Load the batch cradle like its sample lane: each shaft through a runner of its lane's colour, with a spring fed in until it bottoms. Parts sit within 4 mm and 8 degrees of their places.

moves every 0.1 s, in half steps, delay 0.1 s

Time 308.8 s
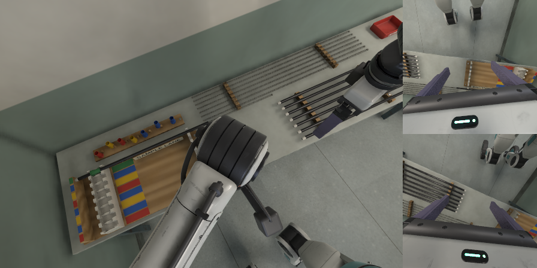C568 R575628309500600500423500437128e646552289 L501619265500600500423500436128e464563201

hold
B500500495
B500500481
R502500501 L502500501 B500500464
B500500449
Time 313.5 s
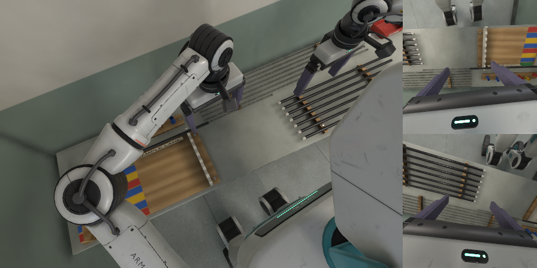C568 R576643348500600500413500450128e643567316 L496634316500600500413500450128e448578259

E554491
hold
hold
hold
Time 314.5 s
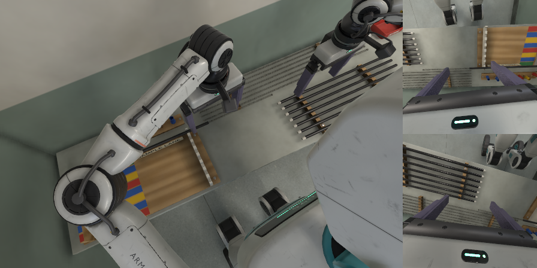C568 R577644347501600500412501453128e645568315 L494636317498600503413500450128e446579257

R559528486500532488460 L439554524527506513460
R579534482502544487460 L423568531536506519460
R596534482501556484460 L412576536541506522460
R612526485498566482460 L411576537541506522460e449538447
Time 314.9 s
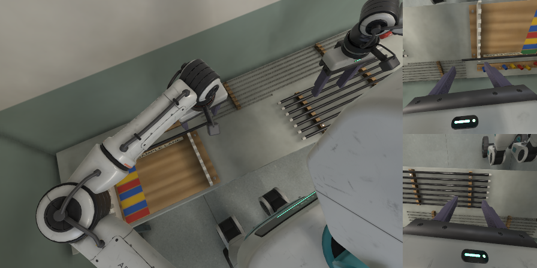C568 R592651344510600500402509481053e654575310 L479649323487596526411501454071e435586248

R621516491492574483473 L416570533540506519468e456540450
R604506494484568492500e546564470 L435554527532506516500
R583500494479558503500e527516465 L452540519523504513500
R570500496476554511500e513460458 L460536517518504509500
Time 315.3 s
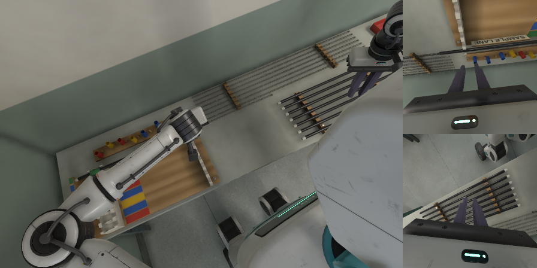C568 R615654342513598484406517529017e664586303 L463663329477583551409501458028e428594239

R559506498479556522500e506444454 L470540516514502507500
R548518503484558532500e511466454 L478544515508500505500
R546528506484558540500e515496467 L487538513
R546536506480556542500 L493528510502500501500
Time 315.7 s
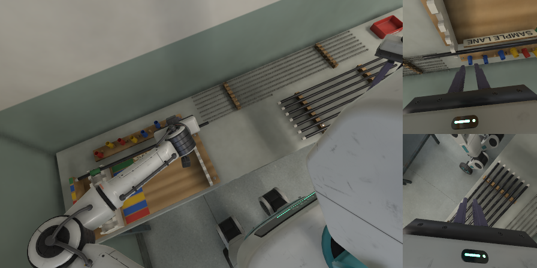C568 R627656342482593469425507565017e667579294 L457672333474577558408500460028e427600239

R542540506479548539500 L498516506
R536538504478538538500
R528534504480530535500
R523532505483524530500
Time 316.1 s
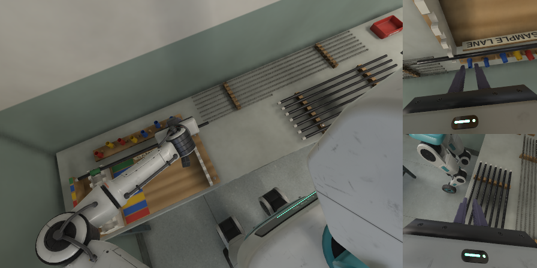C568 R636665344443576468451500587017e669588296 L456675334474577559408500460028e427602239

R515540503489514521500
R509552501494506513500
R503546499497504505500
R501532498
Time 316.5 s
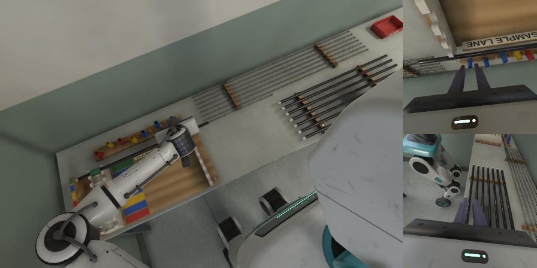C568 R639674344430564469460500592017e668598301 L456675334474577559408500460028e427602239

R500516500
hold
R500500500
hold
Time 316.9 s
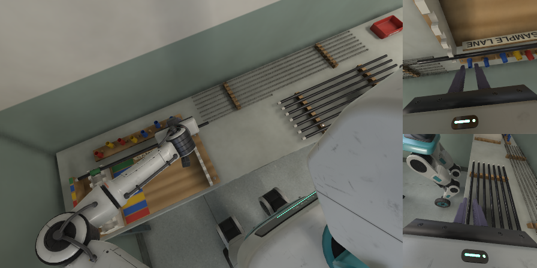C568 R639677344430564469460500592017e668599301 L456675334474577559408500460028e427602239

hold
R501512503502498501500 L496512507
R502526504 L494524513
R501532503 L495530516
